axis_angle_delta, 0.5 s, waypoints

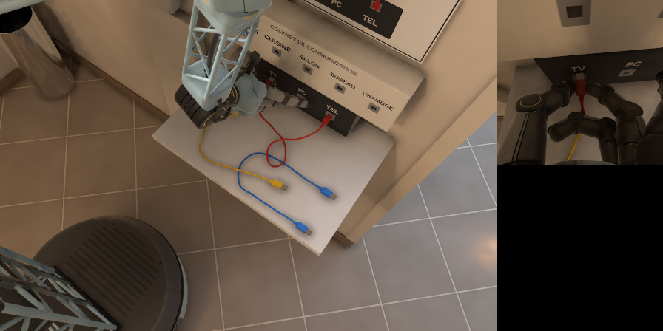R 690 -213 954, 79 -3 -61, -9 -99 -8, 10, tips 0 -17 178, 30 115 164, 0 17 176, -30 -25 120. Camera 163 -539 1780, 35 24 -91, 60 -80 2

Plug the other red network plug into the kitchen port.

position: -1.6 -0.2 7.7; rotation: -0.27 0.95 0.14 5.5; gripper: 0.0; thumb: 0.0 0.9 -0.3; index: 0.0 0.0 0.0; middle: 0.0 -0.9 -0.3; ring: 0.0 0.0 0.1
